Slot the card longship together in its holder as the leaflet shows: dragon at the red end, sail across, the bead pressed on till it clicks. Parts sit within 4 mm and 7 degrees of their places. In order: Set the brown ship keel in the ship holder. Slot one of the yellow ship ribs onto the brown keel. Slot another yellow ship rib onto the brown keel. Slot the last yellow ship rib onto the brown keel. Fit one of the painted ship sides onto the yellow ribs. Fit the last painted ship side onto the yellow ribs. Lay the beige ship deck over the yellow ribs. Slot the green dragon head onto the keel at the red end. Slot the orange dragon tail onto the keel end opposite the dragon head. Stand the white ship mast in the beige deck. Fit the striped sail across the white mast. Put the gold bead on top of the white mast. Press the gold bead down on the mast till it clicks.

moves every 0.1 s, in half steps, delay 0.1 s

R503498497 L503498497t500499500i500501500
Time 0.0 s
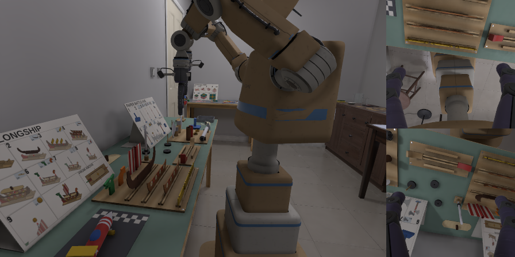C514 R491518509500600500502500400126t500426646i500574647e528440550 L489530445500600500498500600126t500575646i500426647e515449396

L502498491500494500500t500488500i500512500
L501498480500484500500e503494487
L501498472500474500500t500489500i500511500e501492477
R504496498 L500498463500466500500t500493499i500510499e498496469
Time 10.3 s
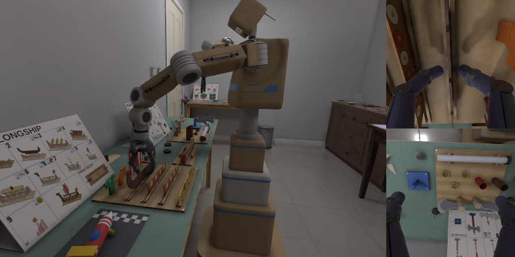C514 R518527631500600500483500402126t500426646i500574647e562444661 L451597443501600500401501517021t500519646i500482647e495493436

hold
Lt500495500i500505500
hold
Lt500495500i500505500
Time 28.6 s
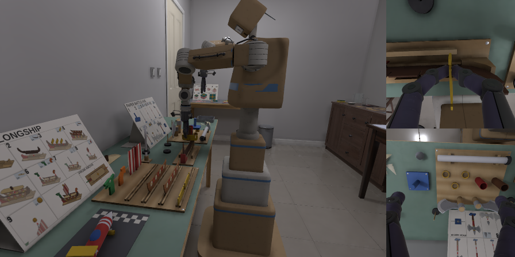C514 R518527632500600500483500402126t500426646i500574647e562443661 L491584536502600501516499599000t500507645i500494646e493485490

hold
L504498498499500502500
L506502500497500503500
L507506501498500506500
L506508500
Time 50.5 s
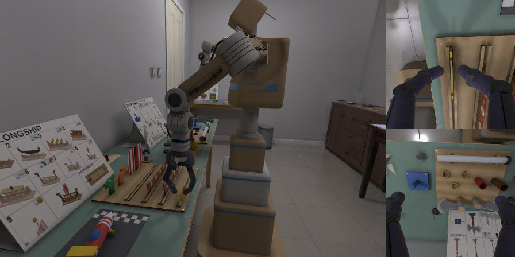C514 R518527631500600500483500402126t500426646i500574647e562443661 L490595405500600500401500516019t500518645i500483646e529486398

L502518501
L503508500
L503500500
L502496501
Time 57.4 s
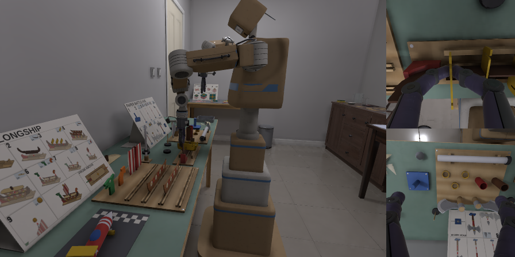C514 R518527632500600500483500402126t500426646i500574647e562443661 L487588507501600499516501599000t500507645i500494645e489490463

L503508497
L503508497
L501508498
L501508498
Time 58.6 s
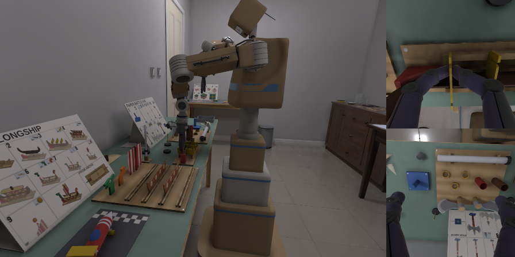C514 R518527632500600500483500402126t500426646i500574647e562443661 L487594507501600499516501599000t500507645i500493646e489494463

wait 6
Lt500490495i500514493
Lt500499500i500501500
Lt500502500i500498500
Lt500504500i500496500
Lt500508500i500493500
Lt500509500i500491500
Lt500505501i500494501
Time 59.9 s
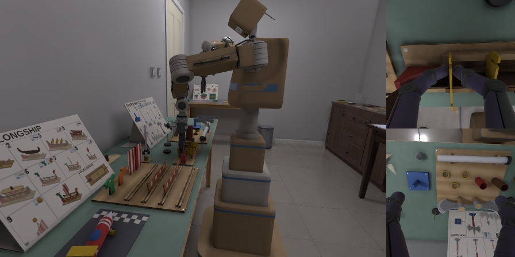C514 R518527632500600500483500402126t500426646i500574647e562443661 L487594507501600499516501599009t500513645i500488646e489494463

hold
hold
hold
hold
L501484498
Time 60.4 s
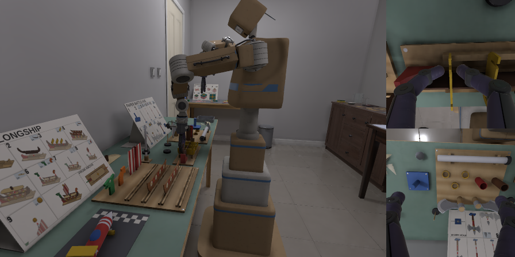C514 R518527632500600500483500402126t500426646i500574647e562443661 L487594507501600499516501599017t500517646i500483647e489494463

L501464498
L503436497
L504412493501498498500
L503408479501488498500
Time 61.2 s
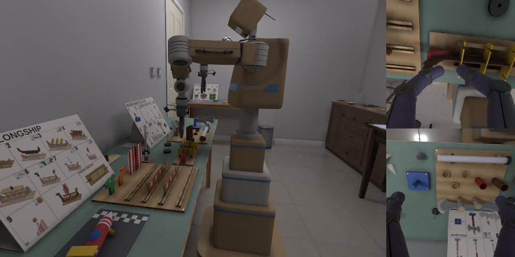C514 R518527632500600500483500402126t500426646i500574647e562443661 L487570496501600500495500600017t500517646i500483647e489476449

L504490435500460500500e517488441
L504498435500462500500
L504500432498462499500
L505504433498462499500
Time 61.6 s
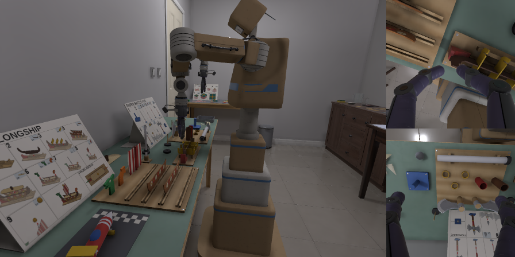C514 R518527631500600500483500402126t500426646i500574647e562443661 L487569483501600500467500594017t500517646i500483647e493475436

L505506433500460500500
L504510435499462502500
L504512435499462502500
L504512435500462500500
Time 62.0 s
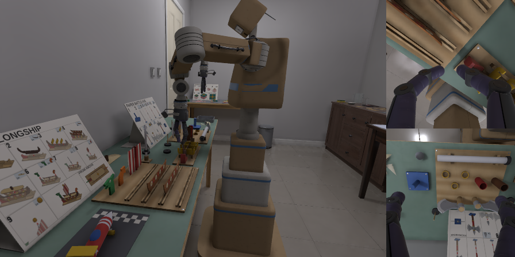C514 R518527631500600500483500402126t500426646i500574647e562443661 L487571469500600500442500581017t500517646i500483647e500477424

L502514433500460500500
L503516436500462500500
L504516435499460502500
L504516435499462502500
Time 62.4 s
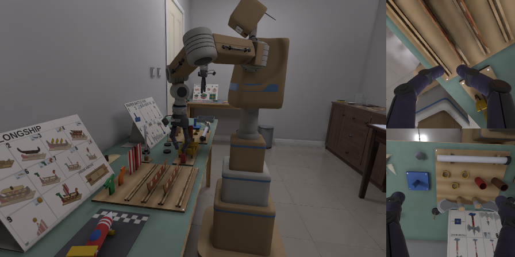C514 R518527631500600500483500402126t500426646i500574647e562443661 L487575455500600500421500561017t500517646i500483647e508479413

L504518435500462500500
L504520437500462500500
L504522435499460502500
L504520437499462502500
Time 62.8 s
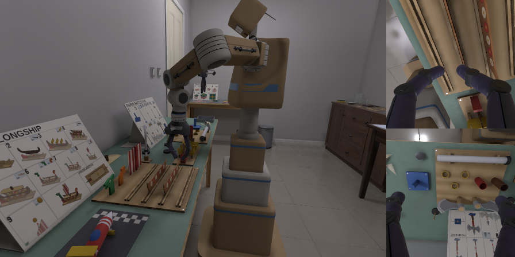C514 R518527631500600500483500402126t500426646i500574647e562443661 L487580442500600500407500537017t500517646i500483647e516482406

L504520440500466500500
L502516454500474500500
L502510473499482502500
L503502487
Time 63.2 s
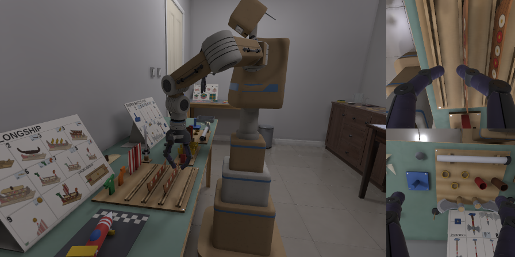C514 R518527631500600500483500402126t500426646i500574647e562443661 L487584432500600500402500517017t500517646i500483647e521484403

hold
L502496501500500500500
hold
hold
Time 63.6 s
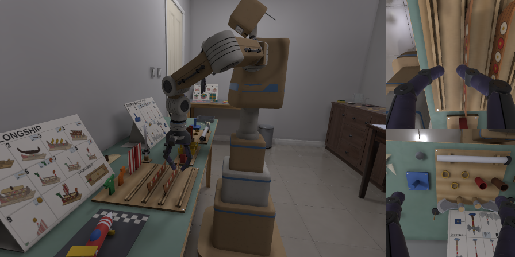C514 R518527631500600500483500402126t500426646i500574647e562443661 L487584431500600500401500516017t500517646i500483647e521484402

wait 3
L502496504
hold
hold
L503498500
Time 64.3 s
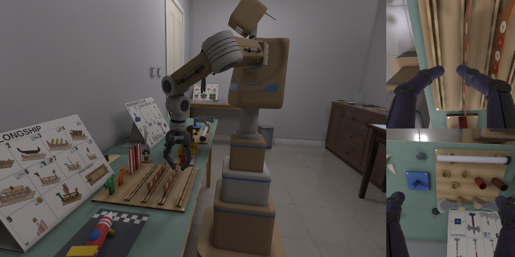C514 R518527631500600500483500402126t500426646i500574647e562443661 L487584432500600500401500516017t500517646i500483647e521484402

hold
L497502500
L490512502
L479520503
L468528504
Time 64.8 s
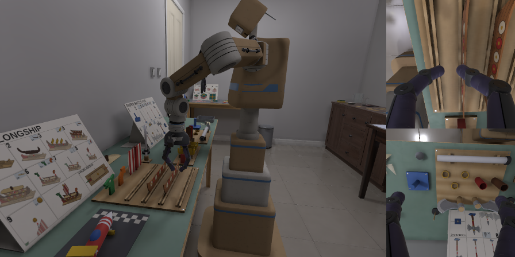C514 R518527631500600500483500402126t500426646i500574647e562443661 L485586432500600500401500516017t500516646i500483647e519485404

L466532505
L482536503
L494536500
L500528500
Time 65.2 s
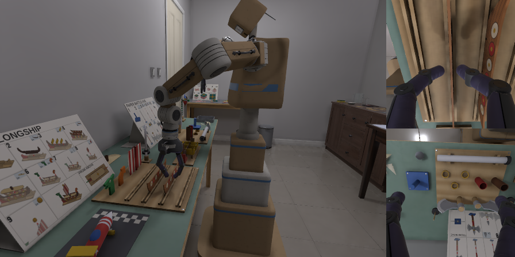C514 R518527631500600500483500401126t500426646i500574647e562443661 L480594432501600500401501516017t500517646i500483647e514489409

L503516500
hold
hold
hold
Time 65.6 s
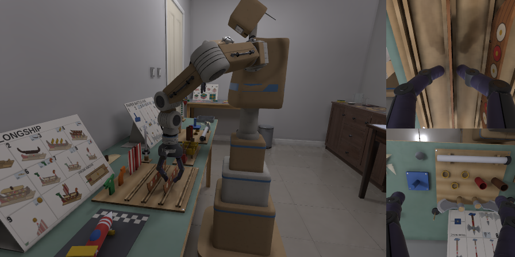C514 R518527631500600500483500402126t500426646i500574647e562443661 L480597432500600500401500516017t500516646i500483647e513490409

Lt500495500i500505500
hold
Lt500495500i500505500
Lt500495500i500506500
Lt500495500i500505500
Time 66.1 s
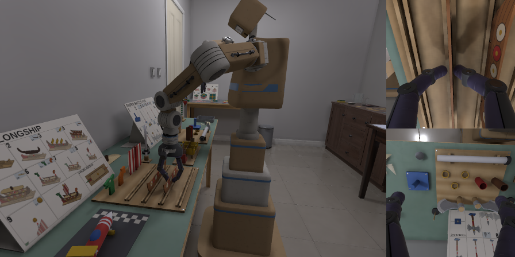C514 R518527631500600500483500402126t500426646i500574647e562443661 L480597432500600500401500516006t500511646i500489647e513490409

Lt500495500i500506500
Lt500499500i500502499
Lt500491496i500515493
Lt500483490i500527484
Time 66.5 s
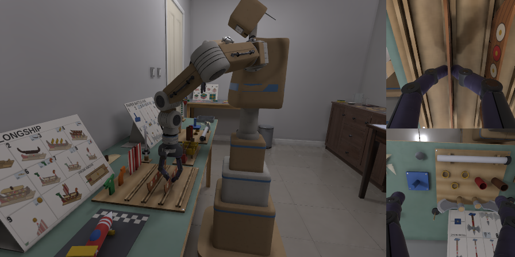C514 R518527631500600500483500402126t500426646i500574647e562443661 L480597432500600500401500516000t500508646i500492647e513490409

Lt500476485i500535476
Li500533477
Li500534477
hold
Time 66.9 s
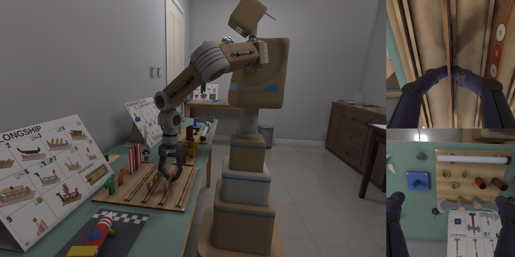C514 R518527631500600500483500402126t500426646i500574647e562443661 L480597432500600500401500516000t500506645i500493646e513490409

hold
L502482501
L505466507
L522454530
L539446552e501476496
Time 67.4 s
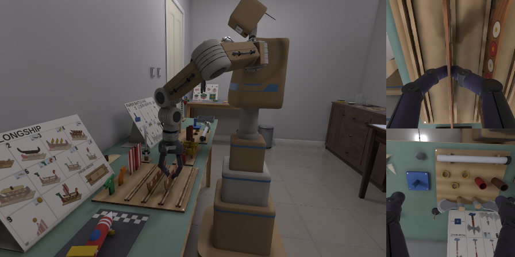C514 R518527631500600500483500402126t500426646i500574647e562443661 L482591435500600500401500516000t500506645i500493646e515487408

L552448574500500497500
L556452588
L554458597
L548464597
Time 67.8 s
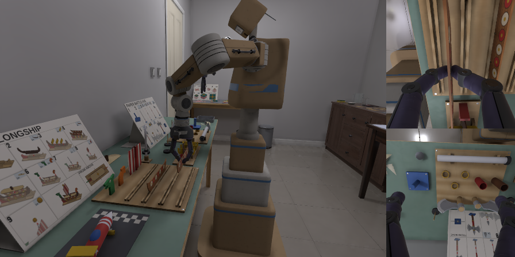C514 R518527631500600500483500402126t500426646i500574647e562443661 L493582451500600500401501516000t500506645i500493646e511484410

L544468605501500496500
L538472609e429492582
L531476611501500496500e429492597
L524478613e433484611
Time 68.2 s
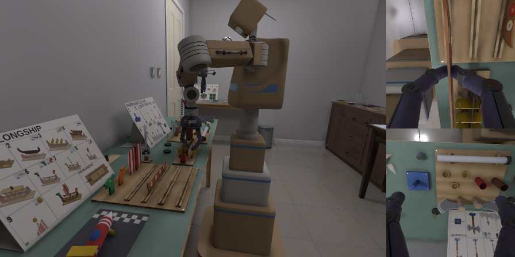C514 R518527631500600500483500402126t500426646i500574647e562443660 L501576473502600500401502517000t500506645i500493646e498483427

L517484612503500497500e443478620
L509488611
L502496613
L497506614501500498500
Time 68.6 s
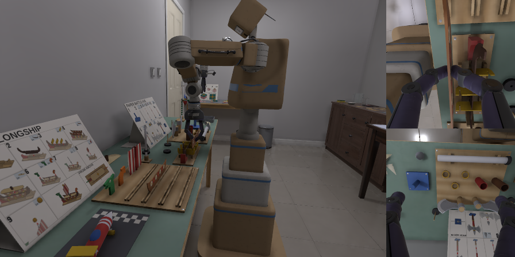C514 R518527632500600500483500402126t500426646i500574647e562443661 L503574497504600500401504517000t500506645i500493646e489480452

L493520597
L491532574501502498500
L493532544
L497528519
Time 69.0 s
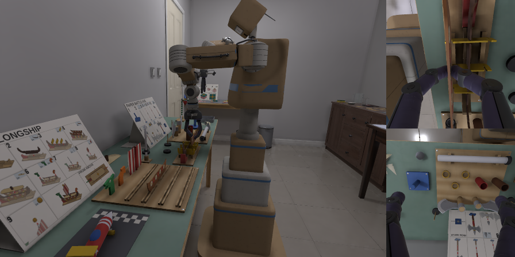C514 R518527632500600500483500402126t500426646i500574647e562443660 L502580514505600500402505517000t500506645i500493646e488486468

hold
L500504497
hold
L503498497
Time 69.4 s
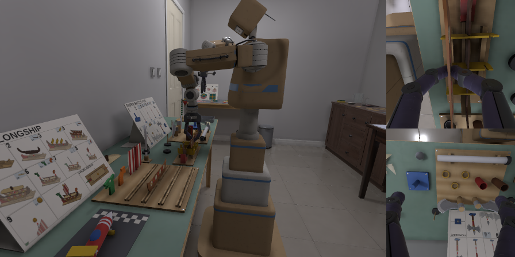C514 R518527632500600500483500401126t500426646i500574647e562443661 L501582515505600500402505518000t500506645i500493646e488487469

hold
L504500495500498500500
L507504495501496498500
L507506495
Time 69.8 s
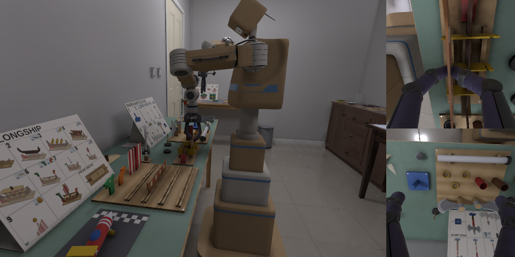C514 R518527632500600500483500402126t500426646i500574647e562443661 L502583514505600501401505516000t500506645i500493646e488488468

L504508495
L501508498
L501508498
L501508498
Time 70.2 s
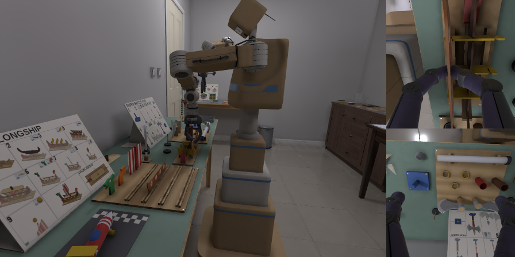C514 R518527632500600500483500402126t500426646i500574647e562443661 L502585514506600501401505516000t500506645i500493646e488490468

L503508497
L503508497
L501508498
L501508498
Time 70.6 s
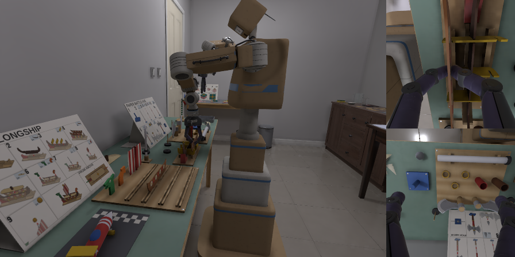C514 R518527632500600500483500402126t500426646i500574647e562443661 L502587514506600501401505516000t500506645i500493646e489491468

L501508498
L501508498
L501508498
L503510497
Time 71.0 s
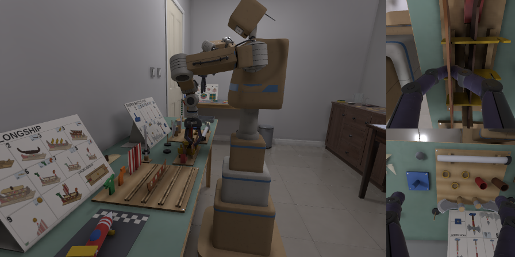C514 R518527632500600500483500402126t500426646i500574647e562443661 L502589514506600501401505516000t500506645i500493646e489493468

L501498498
hold
L501498498
hold
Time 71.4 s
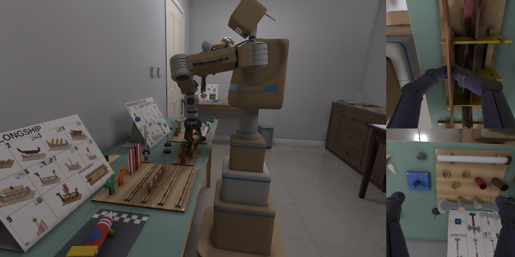C514 R518527632500600500483500402126t500426646i500574647e562443660 L502589514506600501401505516000t500506645i500493646e489493468

hold
hold
hold
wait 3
L501498496498500499500
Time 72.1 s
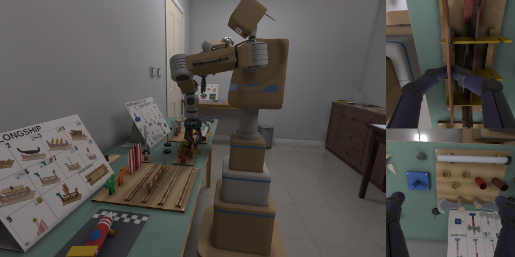C514 R518527632500600500483500402126t500426646i500574647e562443661 L502589514506600501401505516000t500506645i500493646e489493468

L501496493500500497500
hold
hold
hold
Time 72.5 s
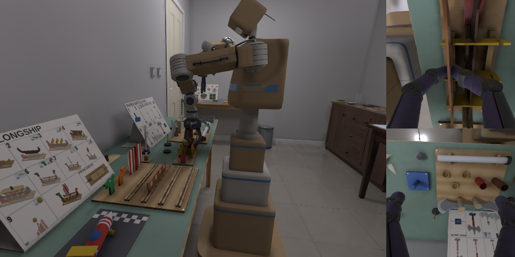C514 R518527632500600500483500402126t500426646i500574647e562443661 L502589514507600501401507516000t500506645i500493646e489492468

hold
hold
L503498497
L502500494
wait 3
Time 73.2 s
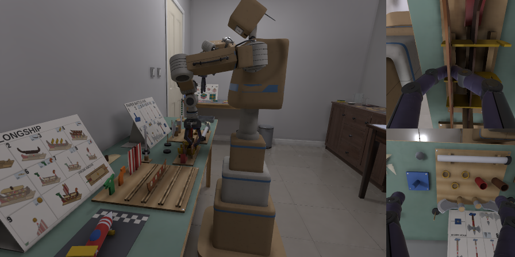C514 R518527632500600500483500402126t500426646i500574647e562443661 L502589513507600501401507516000t500506645i500493646e489493467

L501498498
L502502501
L500506503500502500500
L500508500
L501508498
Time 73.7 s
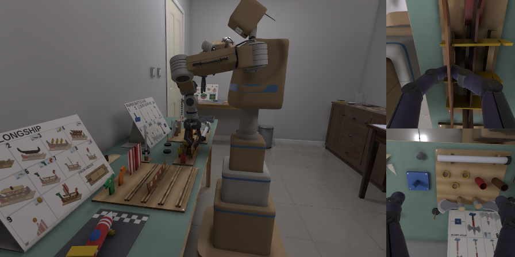C514 R518527632500600500483500402126t500426646i500574647e562443661 L502591514507600500402507517000t500506645i500493646e489493468

L501508498
L501504498
hold
hold
Lt500487494i500521490
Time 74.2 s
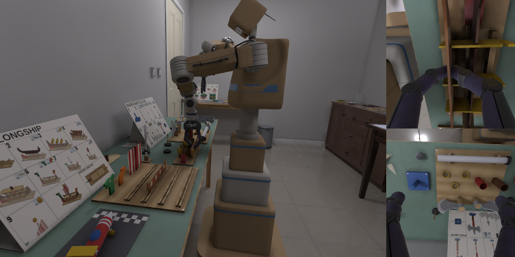C514 R518527632500600500483500402126t500426646i500574647e562443661 L502592514507600500402507517000t500506645i500493646e489494468

Lt500499499i500502499
Lt500502500i500498500
Lt500504500i500496500
Lt500506500i500494500
Lt500508501i500493500
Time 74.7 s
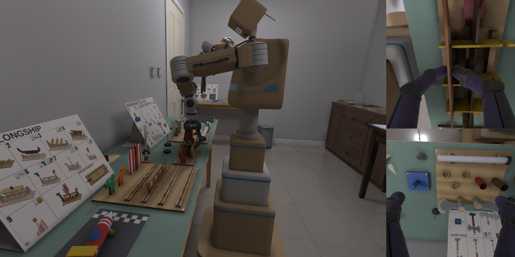C514 R518527632500600500483500402126t500426646i500574647e562443661 L502592514507600500402507517003t500509645i500490646e489494468

Lt500505501i500495500
hold
Lt500501500
hold
